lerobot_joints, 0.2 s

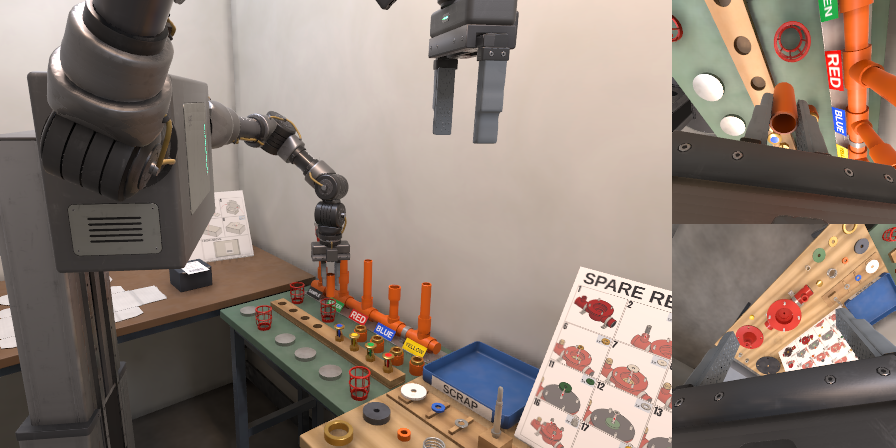R joints -26 147 44 101 -81 48 139, 461 -345 641, 0 0 -100, 0 100 0, 110. L joints 82 64 -122 97 -51 -8 -147, 416 492 140, 1 0 -100, 100 2 1, 26. Torso joints 902. Base. Camera 268 -837 668, 12 96 -25, 99 -12 1
{"right_j1.pos": -25.5, "right_j2.pos": 146.7, "right_j3.pos": 44.2, "right_j4.pos": 100.6, "right_j5.pos": -81.1, "right_j6.pos": 48.4, "right_j7.pos": 139.3, "right_grip.pos": 100, "left_j1.pos": 82.1, "left_j2.pos": 63.5, "left_j3.pos": -121.8, "left_j4.pos": 96.9, "left_j5.pos": -51.3, "left_j6.pos": -8.0, "left_j7.pos": -147.4, "left_grip.pos": 23, "t1.pos": 901.9, "forward.pos": 0.0, "left.pos": 0.0, "turn_left.pos": 0.0}

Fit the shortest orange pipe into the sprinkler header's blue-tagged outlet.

{"right_j1.pos": -25.6, "right_j2.pos": 146.6, "right_j3.pos": 44.3, "right_j4.pos": 100.7, "right_j5.pos": -81.1, "right_j6.pos": 48.3, "right_j7.pos": 139.4, "right_grip.pos": 100, "left_j1.pos": 86.4, "left_j2.pos": 59.6, "left_j3.pos": -120.1, "left_j4.pos": 94.1, "left_j5.pos": -56.7, "left_j6.pos": -4.3, "left_j7.pos": -146.7, "left_grip.pos": 0, "t1.pos": 902.4, "forward.pos": -0.1, "left.pos": 0.0, "turn_left.pos": 0.0}
